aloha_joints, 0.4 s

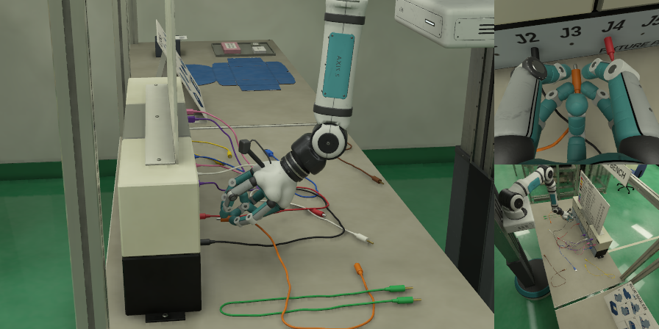R joints -39 75 97 -125 43 -45, 591 250 87, 73 -13 -67, -63 -49 -60, 23, tips 0 -25 146, 23 -8 147, 9 9 144, 13 -17 93, -10 -4 143. Torso joints 970. Base. Camera 747 1629 716, -12 -93 -35, -99 13 0
[-0.680, 1.306, 1.697, -2.183, 0.750, -0.787, 0.15, 0.000, -0.025, 0.146, 0.023, -0.008, 0.147, 0.009, 0.009, 0.144, 0.013, -0.017, 0.093, -0.010, -0.004, 0.143, 0.970, 0.000, 0.000, 0.000]

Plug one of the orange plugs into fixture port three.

[-0.618, 1.371, 1.612, -2.302, 0.729, -0.788, 0.05, 0.000, -0.024, 0.146, 0.023, -0.008, 0.147, -0.001, 0.001, 0.137, 0.013, -0.017, 0.094, 0.002, 0.002, 0.135, 0.970, 0.000, 0.000, 0.000]
